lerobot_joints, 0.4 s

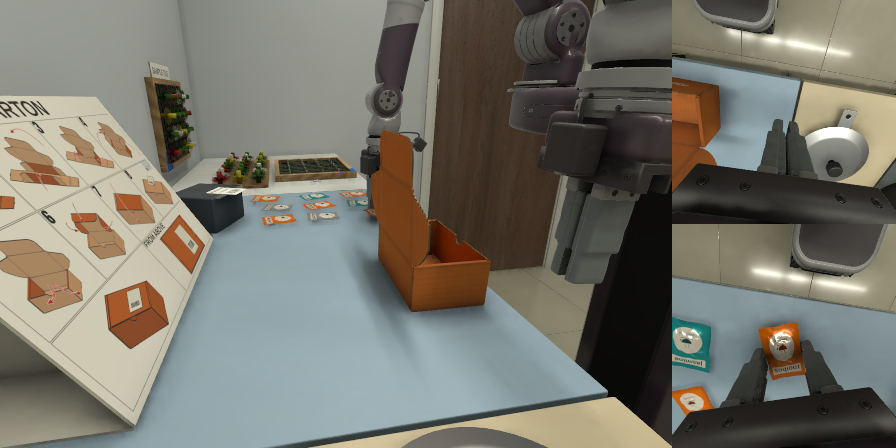R joints 2 34 42 91 1 13 -21, 406 -197 29, 0 0 -100, -33 94 0, 44. L joints 19 37 3 127 8 9 -28, 381 295 121, 7 0 -100, 2 100 1, 6. Torso joints 711. Base. Camera 629 529 258, -16 -93 -34, -99 17 -2
{"right_j1.pos": 1.5, "right_j2.pos": 33.9, "right_j3.pos": 42.4, "right_j4.pos": 91.1, "right_j5.pos": 0.6, "right_j6.pos": 12.5, "right_j7.pos": -21.3, "right_grip.pos": 47, "left_j1.pos": 19.2, "left_j2.pos": 37.2, "left_j3.pos": 2.6, "left_j4.pos": 127.0, "left_j5.pos": 7.6, "left_j6.pos": 9.0, "left_j7.pos": -27.9, "left_grip.pos": 6, "t1.pos": 710.8, "forward.pos": 0.0, "left.pos": 0.0, "turn_left.pos": 0.0}

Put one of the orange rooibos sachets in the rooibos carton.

{"right_j1.pos": -8.1, "right_j2.pos": 22.7, "right_j3.pos": 39.4, "right_j4.pos": 98.1, "right_j5.pos": 0.6, "right_j6.pos": 18.2, "right_j7.pos": -7.2, "right_grip.pos": 46, "left_j1.pos": 19.2, "left_j2.pos": 37.2, "left_j3.pos": 2.6, "left_j4.pos": 127.0, "left_j5.pos": 7.5, "left_j6.pos": 9.1, "left_j7.pos": -27.8, "left_grip.pos": 9, "t1.pos": 710.8, "forward.pos": 0.0, "left.pos": 0.1, "turn_left.pos": 0.0}
